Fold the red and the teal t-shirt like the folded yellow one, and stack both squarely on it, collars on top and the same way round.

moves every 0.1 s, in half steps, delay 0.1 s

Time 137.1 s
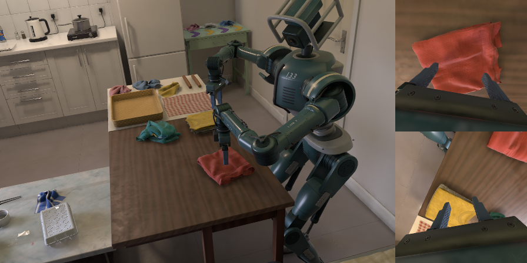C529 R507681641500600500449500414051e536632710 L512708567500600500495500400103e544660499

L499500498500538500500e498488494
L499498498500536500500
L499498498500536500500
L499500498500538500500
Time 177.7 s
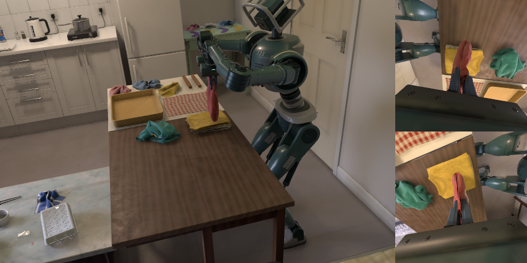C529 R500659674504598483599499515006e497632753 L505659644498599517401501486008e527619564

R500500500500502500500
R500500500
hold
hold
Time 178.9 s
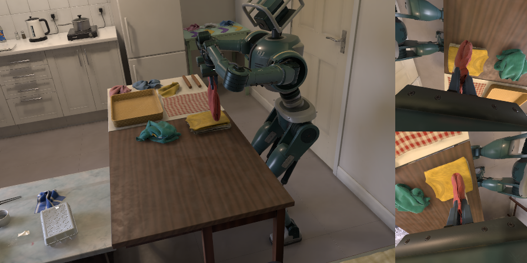C529 R502660677511598484598492517006e498634756 L507660647505598519402508483008e525620566

R510508522504494484500e506504513 L517510522504494484500
R510508522503494482500e507498517 L517510524504494484500
R511508524504494484500e508496521 L518510526504494484500
R511510524504494484500e507498519 L518508526504494484500
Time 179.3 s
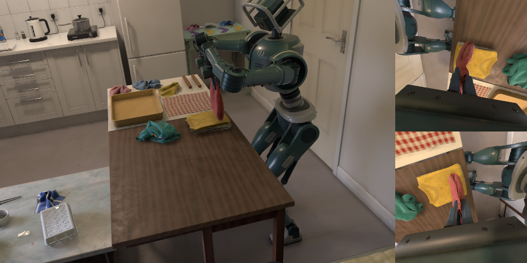C529 R504662681523597487596480521006e500634759 L510662652515596522404520479008e522622569

R510510522504494484500 L517508524504494484500
R510508520504494484500 L517508522504494484500
R509508518505494486500 L514508519503496487500
R509506516503494489500e506494513 L513508517503496489500
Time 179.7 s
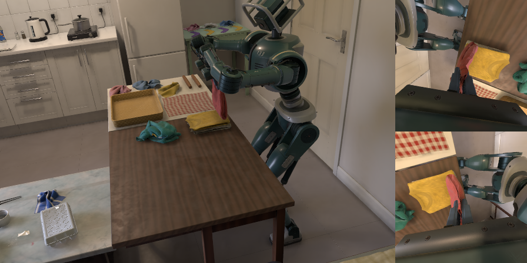C529 R506664686534594491592469524006e501636761 L514664657525594525408531476008e520624572

R508506514501496489500e506488513 L512506515504496491500
R506504513502498491500e503492512 L509504512502496491500
Re503496503 L504502507
hold
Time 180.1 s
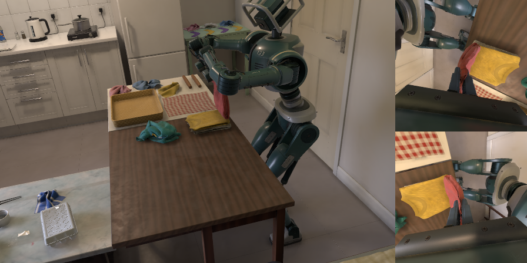C529 R508665689540591494589463526006e502634763 L516665660530591527411537474008e519626574

hold
hold
L500500500
hold
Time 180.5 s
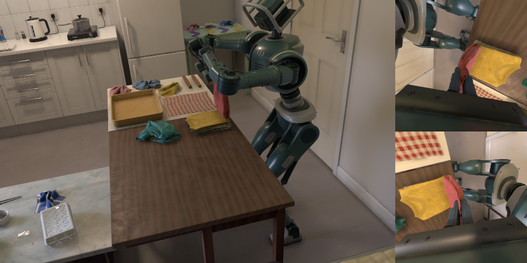C529 R508665689540591494589463526006e502634763 L516665660530591527411537474008e519626574

L502500499
hold
hold
hold
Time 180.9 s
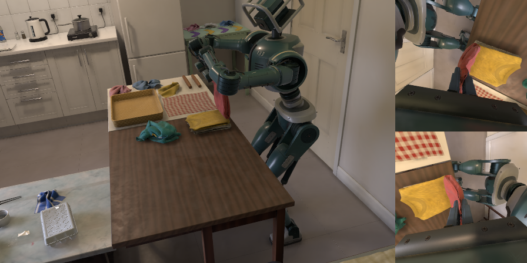C529 R508665689540591494589463526006e502634763 L516665660530591527411537474008e519626574

hold
hold
R500504500499498498500 L500506500501500498500
R500510500501498496500 L500512500
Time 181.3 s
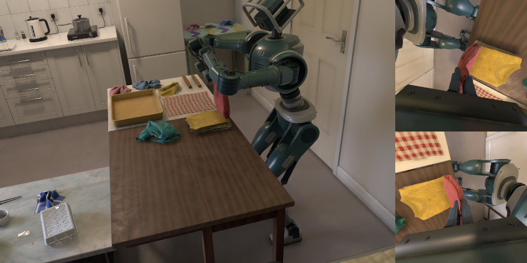C529 R508666689541591494589462526006e502634763 L517666660531591527411538474008e519626573

R498514499 L498514501501500496500
R498516499501500496500 L496514499501500496500
R498514499502500493500 L496514499500500494500
R496514499502500493500 L495514497502500493500
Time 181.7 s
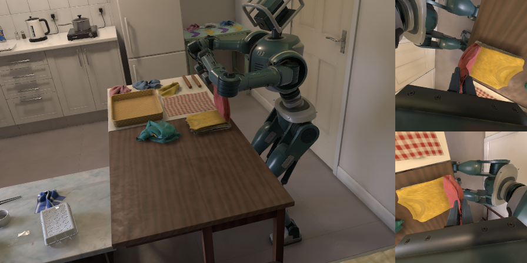C529 R507669689544590495587459526006e502636762 L516669660534590528413541474008e519629573

R493512498503500495500 L493512498502500493500
R491510496501500496500 L489510497503500495500
R486508495500500494500 L486508495503500495500
R482508495502500493500 L482508495502500493500
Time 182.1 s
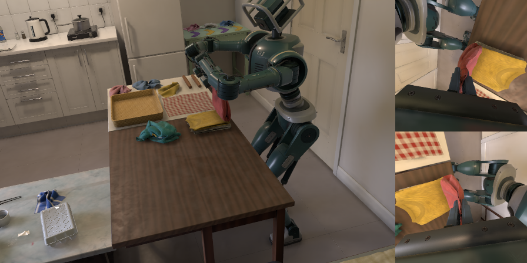C529 R505671688547588496586455526006e501637761 L514671660538588530414545475008e519632573

R479508493502500493500e491496482 L478508494500500494500
R475508492502500493500e491490484 L475508492500500494500e497506503
R473506493502500493500e491486482 L475506492502500493500e497502503
R473506493502500493500e490488478 L473508493502500493500
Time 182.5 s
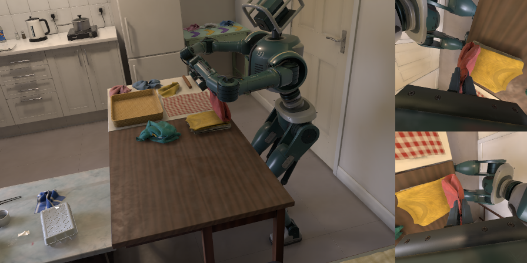C529 R500673687552585497583450525006e499636757 L509672658542585531417550475008e518633574

R473508493502500493500 L475510492502500491500
R473510493502500491500e490494478 L475510492502500491500
R477512492502500491500e492492479 L477510492502500493500
R479512493502500493500e493494481 L479512493503500495500
